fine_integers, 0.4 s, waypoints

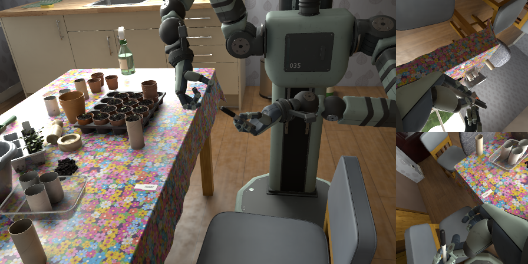R 482 -270 213, 26 84 -48, 49 -54 -69, 18, tips 14 18 90, 14 60 91, 5 37 62, -9 34 55. L 466 -187 155, 53 -67 51, -9 56 82, 2, tips 13 -32 104, 21 -44 106, 5 -49 106, -9 -36 49. Camera 1240 -122 548, -85 -20 -48, -19 98 -7
48179,-27043,21297,-20869,-3985,-5872,1799,1364,1772,9043,1389,6006,9122,529,3656,6192,-870,3396,5507,46631,-18664,15474,9209,4755,3577,173,1263,-3181,10447,2099,-4377,10599,466,-4851,10637,-869,-3562,4906

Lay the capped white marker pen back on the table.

47347,-24031,19194,-19957,-2346,-6832,1605,1358,1891,9042,1394,5965,9222,544,3664,6232,-868,3397,5586,46665,-18603,15499,9191,4763,3575,0,1330,-3964,10205,1960,-3985,10468,468,-4332,10421,-867,-3565,4898
